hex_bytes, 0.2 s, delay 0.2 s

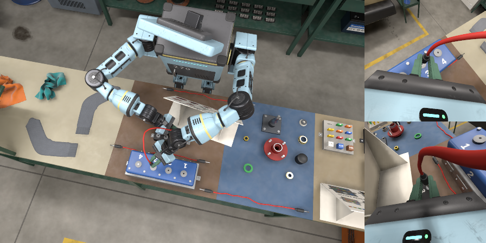R -26 1275 413, 73 59 -34, -43 0 -91, 16. L -153 1208 245, -60 70 -39, -54 0 84, 16. Base. Camera 1410, -1 93 36, 100 1 0

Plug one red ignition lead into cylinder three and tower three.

7CB812870800800800FFF7CB7F784D800800800FFF800800800
